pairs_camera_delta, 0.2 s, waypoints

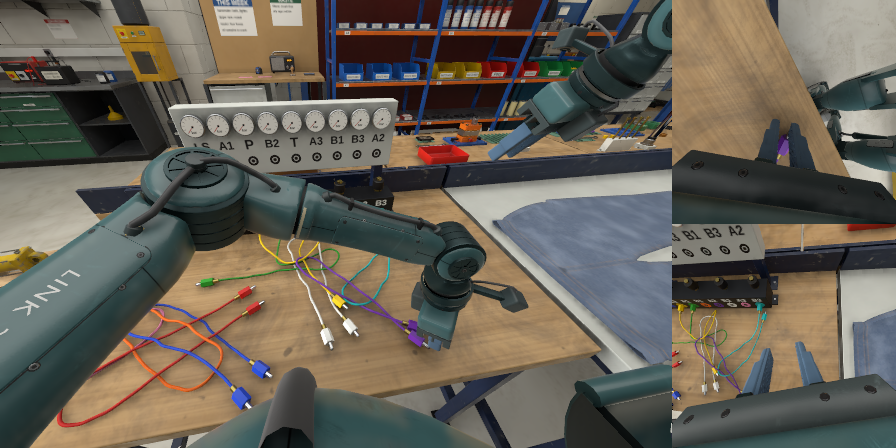R 304 -131 402, -21 35 91, 92 -24 30, 32. L 183 207 408, 15 82 55, -54 53 -65, 14. Base. Camera 452, 0 -77 -63

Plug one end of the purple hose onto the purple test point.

R: position x=+0 y=+0 z=+0 | L: position x=+7 y=-7 z=+15 rotation rx=+0.0 ry=-9.2 rz=-7.5 | base forward=+0 left=+0 turn_left=+0.0
